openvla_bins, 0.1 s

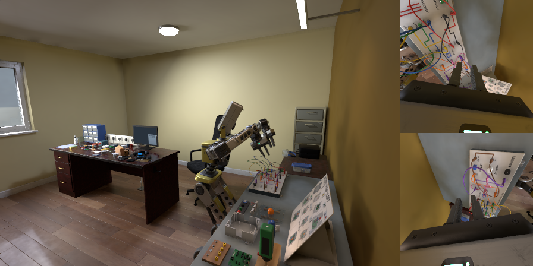R 456 148 1402, 53 82 21, -83 46 33, 22. L 589 102 1652, 26 91 -31, 44 -40 -80, 22. Base. Camera 671, -2 -99 -17

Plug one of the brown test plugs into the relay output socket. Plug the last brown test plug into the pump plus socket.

done
